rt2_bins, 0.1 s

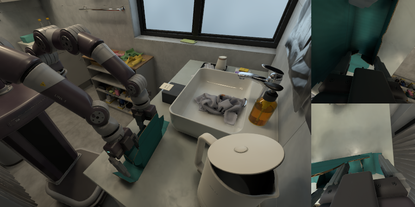R 623 -74 67, 40 -8 -91, -16 -99 1, 90. L 617 97 49, 14 -6 -99, -98 11 -15, 69. Base. Camera 816 -295 559, -28 71 -64, 95 31 -7

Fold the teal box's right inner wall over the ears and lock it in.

0 126 121 128 128 128 126 11 128 128 128 128 128 128 68 128 128 128
